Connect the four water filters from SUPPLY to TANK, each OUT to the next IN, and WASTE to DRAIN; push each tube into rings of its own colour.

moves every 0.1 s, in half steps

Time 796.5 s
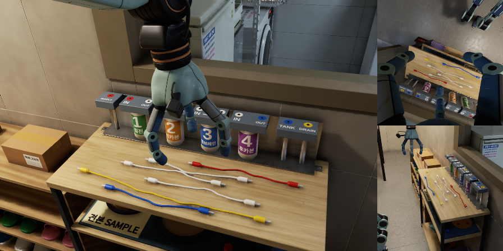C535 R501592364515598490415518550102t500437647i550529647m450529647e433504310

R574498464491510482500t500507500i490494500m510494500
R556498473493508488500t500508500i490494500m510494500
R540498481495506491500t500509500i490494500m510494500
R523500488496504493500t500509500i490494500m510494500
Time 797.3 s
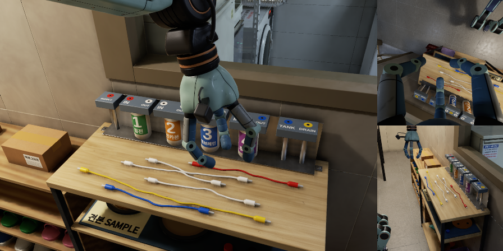C535 R513591358523596484420528554048t500461647i525514647m475514647e437505312

Rt500512500i495497500m505497500 B502500500
Rt500512500i495497500m505497500 B509498502
R501500502t500512500 B521494505
Rt500505498i490494496m510494496 B535491507
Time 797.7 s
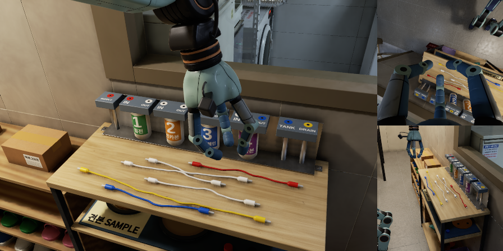C535 R515591363524596485420528553029t500476647i519511647m481511647e439505315

Rt500499500i499499500m501499500 B546489509
Rt500507497i492495496m508495496 B553487511
Rt500519493i482489489m518490489 B557486512
Rt500499501i503502501m497502501 B559486513
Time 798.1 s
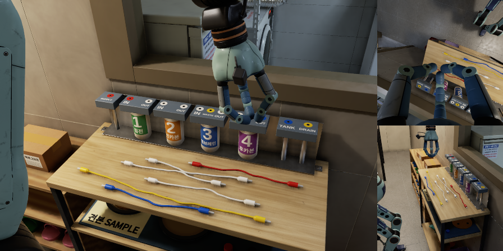C535 R527591383524596485418528550008t500484643i509505642m491505642e453505334

Rt500494504 B557486512
Rm489507506 B551488511
B544490509
B532492507
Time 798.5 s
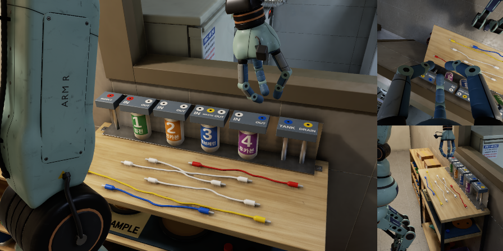C535 R539591408524596486417528547025t500478647i517510646m482510647e466505354

Rt500501500i501501501 B519495504
hold
hold
hold
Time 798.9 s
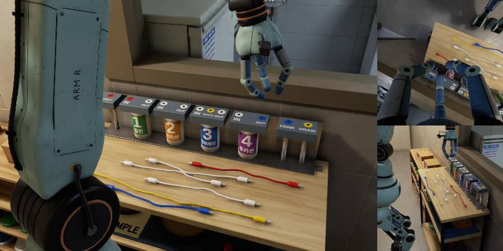C535 R540591410525596486416528547026t500479647i518511647m482510647e469505358

hold
hold
hold
hold
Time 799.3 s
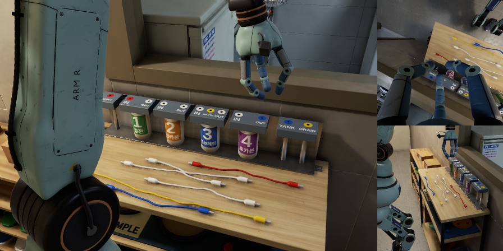C535 R540591410525596486416528547026t500479647i518511647m482510647e469505358

hold
R500508500e500508500
R500518500e500518500
R499528498e500530500
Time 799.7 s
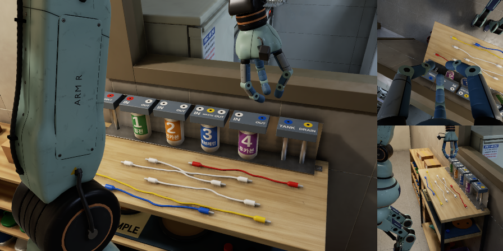C535 R540593411524596486416528547026t500479647i518511647m482510647e469506358

R499538498e500538500
R500546500e501542502
R500548500e502542504
R501546502e501542502
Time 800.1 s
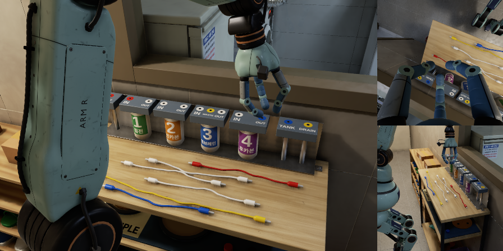C535 R540603410525596486416528547026t500479647i518511647m482510647e469515359

R500544500e501542502
R500542500e499540503
R500538500e499540503
R501540502e499540503
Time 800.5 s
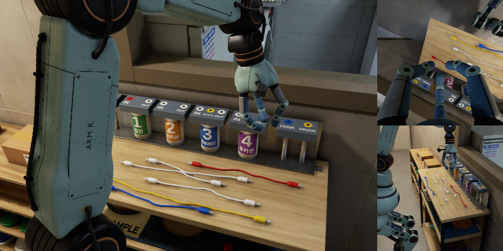C535 R540613410524596486416528547026t500479647i518511647m482510647e469524359

R501542502e500540504
R500540500e499540503
R500540500e497542504
R500540500e497542504
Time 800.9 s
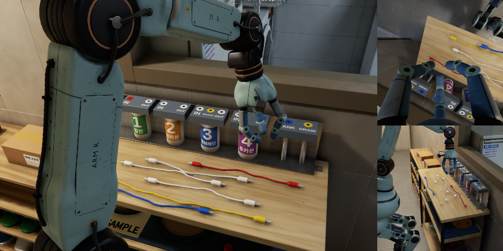C535 R540623411525596486416528547026t500479647i518511647m482510647e468533360

R501540502e497542504
R501542502e498542505
R500542500e497542504
R500540500e496542505
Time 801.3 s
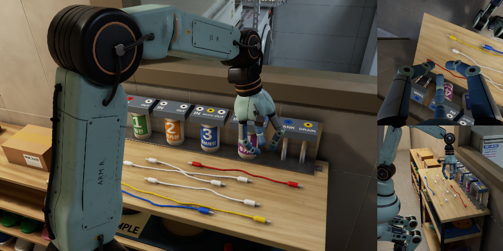C535 R541632411525596486416528547026t500479647i518511647m482510647e468542360

R498538501e495542503
R498534501e495540503
R499530498e494540501
R501518497e493530499
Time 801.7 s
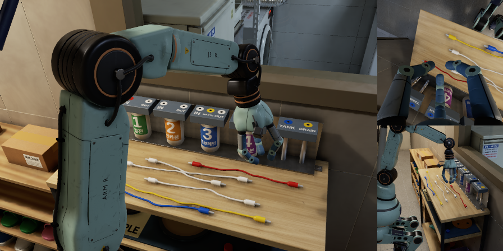C535 R540639411525596486416528547026t500479647i518511647m482510647e466551361

Re496516500
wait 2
R500502500
hold
R501502502
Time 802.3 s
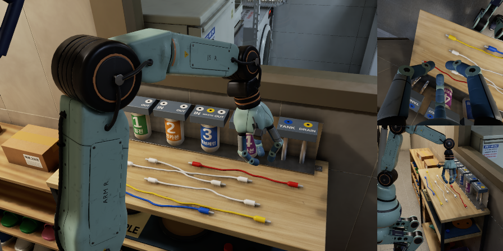C535 R540639411525596486416528547026t500479647i518511647m482510647e466553361

R514514509500498500500
R530528518499494498500
R549542529499490498500
R562552535499488498500
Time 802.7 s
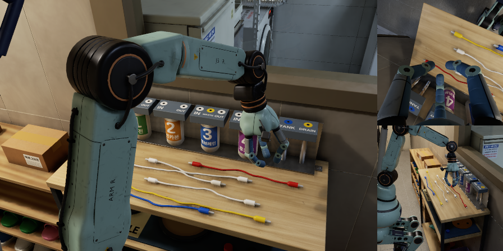C535 R547645414526596487415529543026t500479647i518511647m482510647e471556366

R568560539499488498500
R565562538498488496500
R554564535500488496500
R542566532501490497500
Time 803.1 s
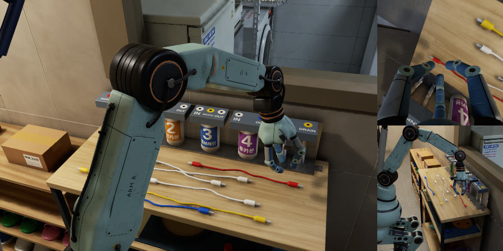C535 R560658422528595488412530535026t500479647i518511647m482510647e484564376

R526562525
R510550515502498499500
R502532508
R502518504
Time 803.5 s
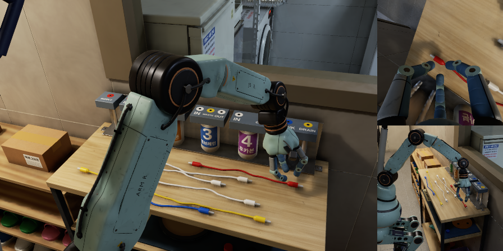C535 R564669426529595489411531533026t500479647i518511647m482510647e489569381

hold
R500502500
hold
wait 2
R500502500
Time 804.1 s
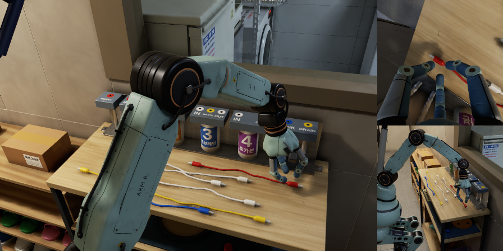C535 R564670426529595489411531533026t500479647i518511647m482510647e489569381

R502506499
R504510498499498498500
R504512498
R502512499
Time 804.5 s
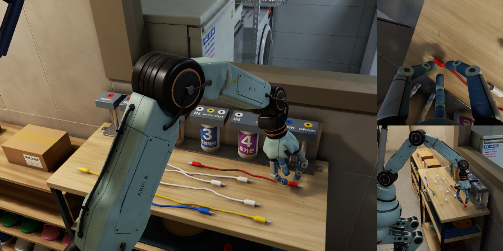C535 R565672426530595489411532532026t500479647i518511647m482510647e490570382

R502510499
R504510498
R504512498
R503512501
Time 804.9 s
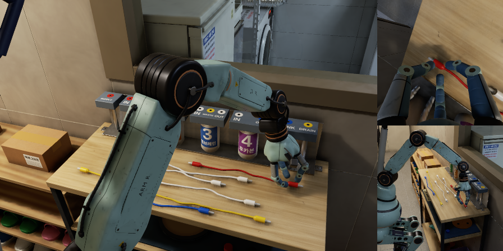C535 R565675426530595489411531532026t500479647i518511647m482510647e491571383

R500510500
R500510500
R500512500
R500512500
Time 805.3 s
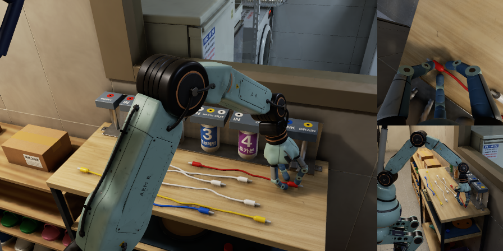C535 R565677426530595489411532532025t500479647i518511647m482510647e491571383

R500512500
R500500500
hold
hold
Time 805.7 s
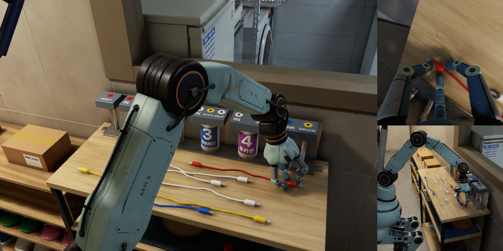C535 R565677426530595489411532532026t500479647i518511647m482510647e491571383

Rt500499500
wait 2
R502502499
R502504499
R504506498
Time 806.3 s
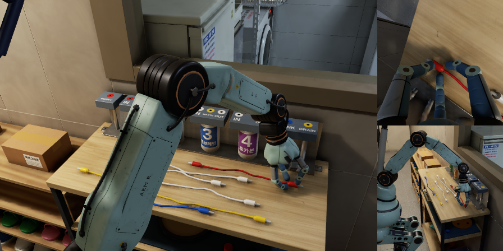C535 R565677426530595489411532532026t500479647i518511647m482510647e491572383

R505506497
R507504496t500499500
R508504498
Rt500498501
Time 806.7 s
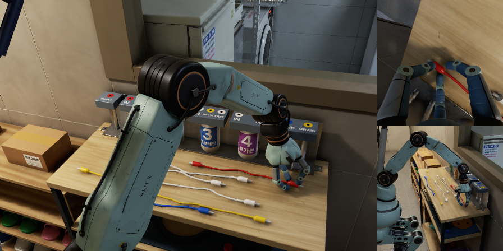C535 R566677425530595489411532532025t500480646i518511647m482510647e492572383

hold
R501504497
Rt500498502
Rt500497502i499499500m501499500
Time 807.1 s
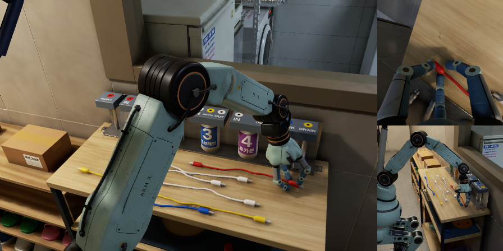C535 R567677425530595489411532532025t500480646i518511647m482510647e492572383

R502506499501500502500t500498501i495497500m505497500
R504508498
R505508497t500499500i495497500m505497500
R504508498499500503500i495497500m505497500
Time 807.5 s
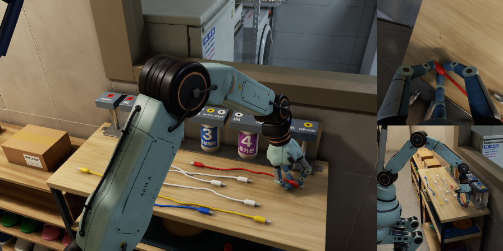C535 R567677425530595490411532532018t500480646i514508647m486508647e492572383

R504506498i495497500m501500500
Rt500503500i493496496m508496496
R502500499t500504499i493496495m509496495
R500492500
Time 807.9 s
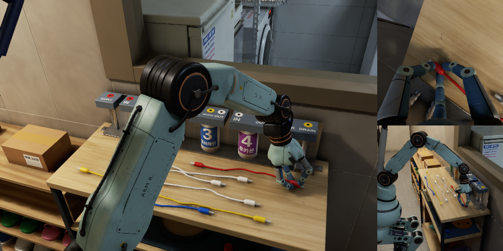C535 R568677425529595489410531532016t500481646i512507647m487507647e493572383

R500482500t500505498i492496495m509495495
R500474500i491496495m509495495
R500476500t500506498i490496495m510494495
R500486500t500507498i489495495m511494494
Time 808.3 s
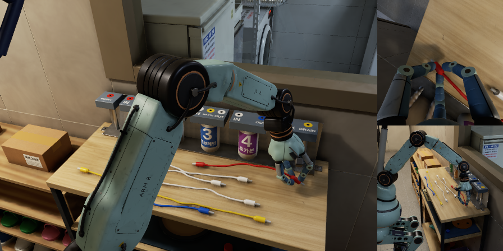C535 R568673425529595489410531532014t500481645i512506646m488506646e492571382

R500494500t500507497i488495494m513494493
Rt500508496i487494493m514493492
Rt500508496i486494492m515492491
Rt500509496i485493492m516492491
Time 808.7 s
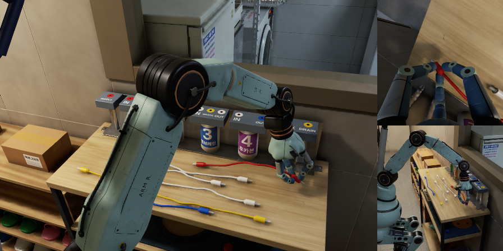C535 R568672425529595489410531532013t500483645i511506646m488506646e491570382

Rt500509496i484493491m517491490
R496496500501500502500t500510495i483493490m518491489
R482486496505506506500t500511495i482492489m518490488
R466476491510512511500t500511494i481492488m519490487
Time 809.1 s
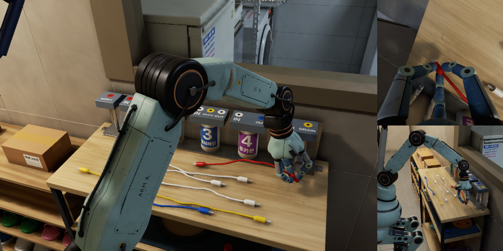C535 R566670425527596491410528534012t500483645i511505646m488506646e490569381

R451466488514518518500t500512494i480491488m520489487
R441460486516522521500t500513494i479491487m521489486
R438456485516524521500t500513493i478491486m522489485
R435456484517524523500t500514492i478490485m523488484
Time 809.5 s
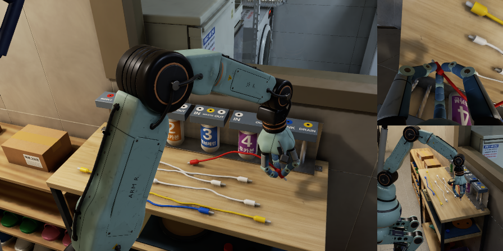C535 R553662422513599498414512550011t500484644i511505646m488505646e484563374

R434456483517524523500t500515492i477490484m524488483
R437456483517524523500i476489483m525487482
R435456484517524523500
R435456484517524523500
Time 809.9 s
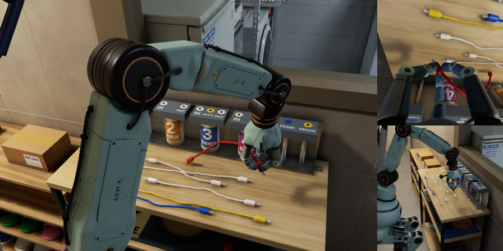C535 R539652419497599510425491565011t500484644i511505645m488505646e475556366

R435458484515524524500
R435458484517524523500
R431458489516526521500
R427460493515526519500
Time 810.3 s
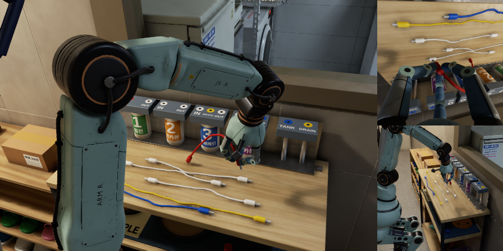C535 R524643416485596524441472576011t500484644i511505645m488505646e464552358

R420466499516528517500t500515492i475490483m526488482
R418470507514532513500
R414474516511534508500
R412480521508534507500
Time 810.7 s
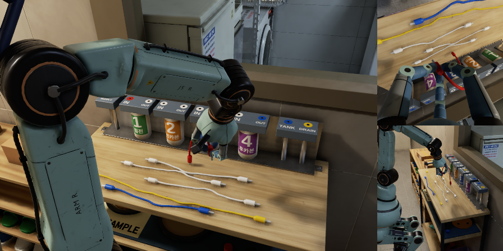C535 R506636418484591537463460584011t500484644i511505645m488506646e449550347

R412484526507534505500
R412484530507534501500
R412484530507534501500
R414486530505534502500
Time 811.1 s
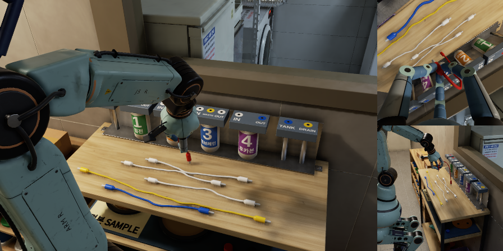C535 R489633424493590544484456588011t500484644i511505645m488506646e443550329

R416486529505534502500
R418486529506534503500
R418486529506534503500i475491484
R418488529506532503500
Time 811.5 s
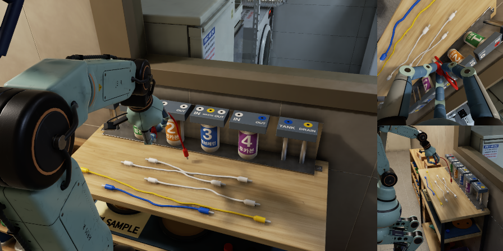C535 R469630431506588548509452587011t500485644i510506645m488506646e456550318

R417488532508532503500
R418488534507534501500
R422490536507536501500
R430492539507538501500
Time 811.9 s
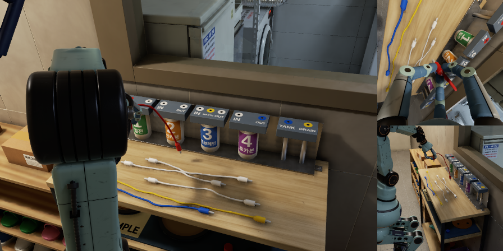C535 R453627437517586549528449581011t500485644i510506645m488506646e470550329

R440494541506536499500
R444498543505536497500
R449502545505536497500
R456504546504536498500
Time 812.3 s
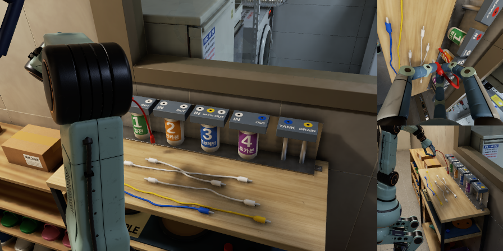C535 R439626447533583545550444567011t500485644i510506645m488506646e465551349

R459504546504536498500
R459504546504534495500
R459504546504534495500m527488481
R460504548504536495500
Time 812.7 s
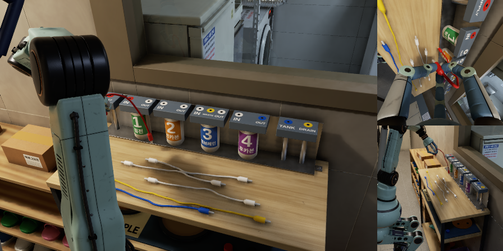C535 R432627456545581537563442552011t500485644i510506645m488506646e452555368

R462504547504534495500
R461504546504534495500
R460502548504536495500
R461504550504534495500i474491483
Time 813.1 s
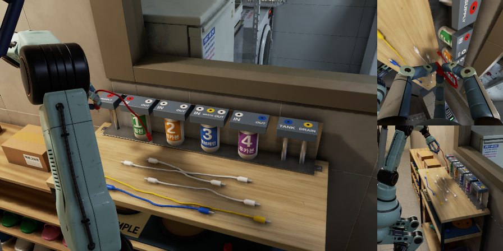C535 R422627467557579523573438529011t500485644i510506645m489506646e438564384

R466504565504530495500
R478502584504522495500
R500504595503504496500
R522502597503488496500
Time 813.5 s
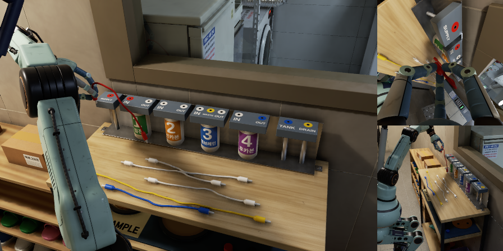C535 R417628484562577515575436516011t500485644i510506645m488506646e425582401

R530502591502476499500
R525508582502468499500
R516510564502470499500
R510508545502476499500
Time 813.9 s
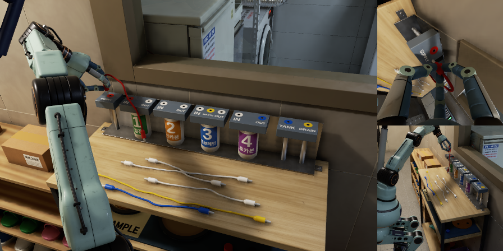C535 R422630502559577527570436530011t500485644i510506645m488506646e425591408

R506506529502484499500
R503502514502492499500
R501500506
hold
